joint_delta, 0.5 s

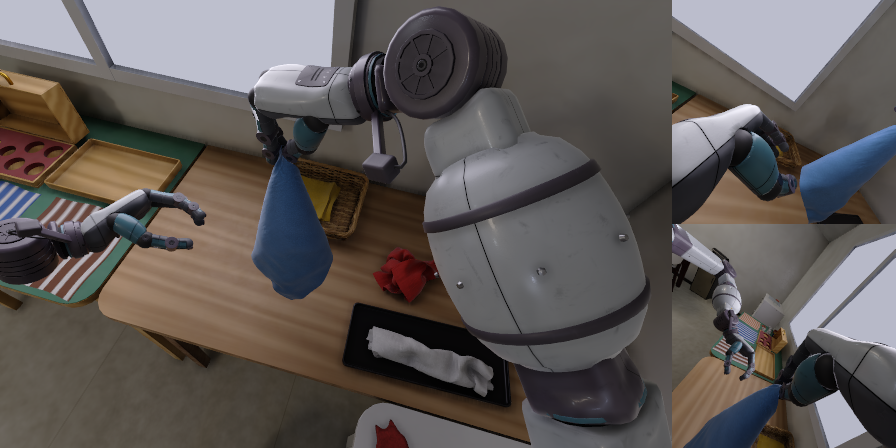R joints 112 35 -56 94 111 -70 -35, 725 20 454, 9 31 -95, -4 95 31, 0, tips 18 51 154, 30 62 155, 5 63 154. L joints 79 80 -72 132 -7 -22 161, 647 196 232, 34 -88 -33, -93 -36 -1, 42, tips 21 -27 153, 30 -90 155, 6 -89 155. Torso joints 409. Base. Camera 441 -191 777, 54 22 -81, 46 -89 7

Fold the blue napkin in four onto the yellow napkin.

R490465523443567429336501t506518494i499489496m501497498 L499500500500499501501499t500500500i500499499m500500500 B500500500
